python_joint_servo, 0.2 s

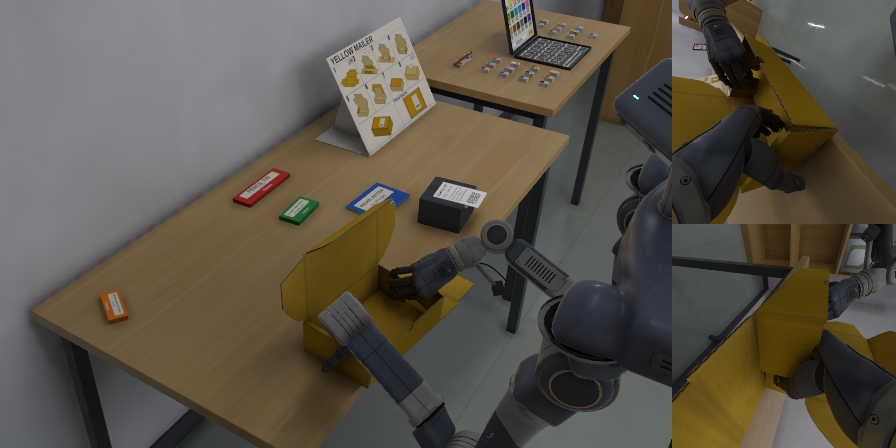R joints 11 5 -5 106 46 -68 -115, 516 -122 34, 81 1 -59, -1 100 0, 0, tips 15 37 124, 22 51 126, 3 50 125, -12 50 122, -28 48 109. L joints 11 28 -18 92 41 -92 -89, 517 95 23, 45 3 -89, 11 99 9, 83, tips 15 2 124, 20 -95 125, 4 -96 125, -13 -96 121, -27 -95 107. Torso joints 501. Base. Camera -26 977 1040, 44 -70 -57, -84 -54 1
right.servo_j([0.187, 0.092, -0.095, 1.849, 0.806, -1.186, -2.012])
right.gripper.move(0.000)
right.move_thumb(0.015, 0.037, 0.124)
right.move_index(0.022, 0.051, 0.126)
right.move_middle(0.003, 0.050, 0.125)
right.move_ring(-0.012, 0.050, 0.122)
right.move_little(-0.028, 0.048, 0.109)
left.servo_j([0.196, 0.487, -0.306, 1.598, 0.708, -1.606, -1.558])
left.gripper.move(0.083)
left.move_thumb(0.015, 0.002, 0.124)
left.move_index(0.020, -0.095, 0.125)
left.move_middle(0.004, -0.096, 0.125)
left.move_ring(-0.013, -0.096, 0.121)
left.move_little(-0.027, -0.095, 0.107)
torso.move(0.501)
base.move(0.000, 0.000, 0.000)

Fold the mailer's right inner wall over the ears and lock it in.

right.servo_j([0.188, 0.082, -0.095, 1.840, 0.816, -1.167, -2.039])
right.move_thumb(0.015, 0.035, 0.124)
right.move_index(0.022, 0.054, 0.126)
right.move_middle(0.003, 0.053, 0.125)
right.move_ring(-0.012, 0.053, 0.122)
right.move_little(-0.028, 0.051, 0.109)
left.servo_j([0.192, 0.480, -0.314, 1.587, 0.689, -1.589, -1.562])
left.move_thumb(0.015, 0.003, 0.125)
left.move_index(0.022, -0.098, 0.125)
left.move_little(-0.027, -0.097, 0.106)
torso.move(0.500)
